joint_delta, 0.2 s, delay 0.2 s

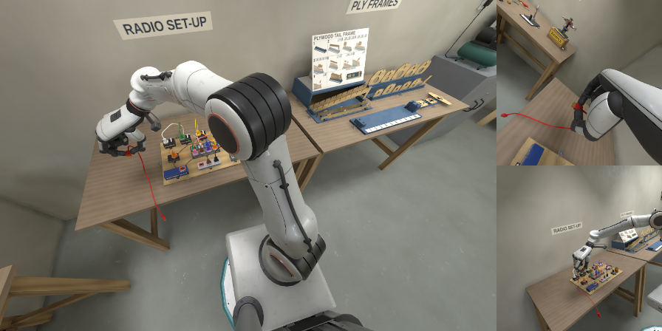R joints -32 22 88 -108 -67 102, 517 480 227, 7 22 -97, -19 96 20, 2, tips 24 50 154, 26 83 156, 9 64 89, -14 61 79, -31 59 72. Torso joints 508. Base. Camera 12 140 714, 57 -15 -81, -25 -97 0

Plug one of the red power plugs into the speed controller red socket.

R520536527454492524498t501508496i501493497m500500500r500500500l501500500
